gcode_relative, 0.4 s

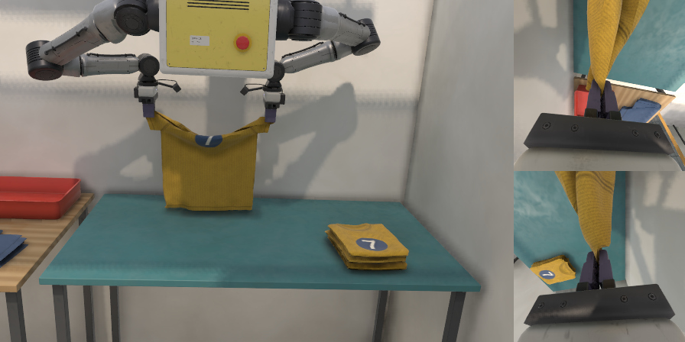R 345 -182 364, 6 1 -100, 100 1 6, 5. L 339 256 365, 7 0 -100, -100 -1 -7, 4. Base. Camera -1334 -50 668, 96 -5 -29, -4 -100 5

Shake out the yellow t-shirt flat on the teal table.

T1 G91 G1 X12.6 Y-6.7 Z60.3 A-0.1 B-1.2 C0.3 S0.0
T2 G91 G1 X12.3 Y3.0 Z60.2 A0.0 B-0.5 C0.0 S0.4
